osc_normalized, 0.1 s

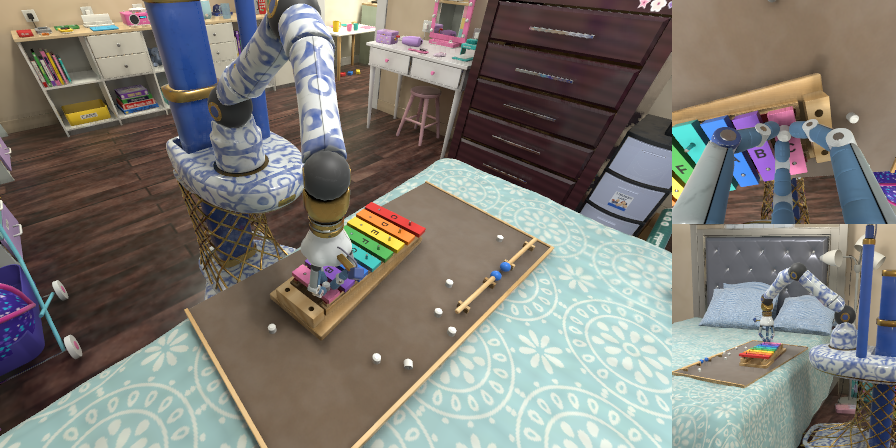R 555 -100 91, 0 0 -100, -63 -78 0, 14, tips 0 -14 145, 13 8 145, -14 6 145. Base. Camera 872 -377 597, -56 53 -64, 68 74 1

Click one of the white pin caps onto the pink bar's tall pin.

[0.000, 0.000, 0.026, 0.000, 0.000, 0.000, 0.77, 0.000, -0.009, -0.001, 0.011, 0.007, 0.002, -0.007, 0.007, 0.001, 0.000, 0.000, 0.000]
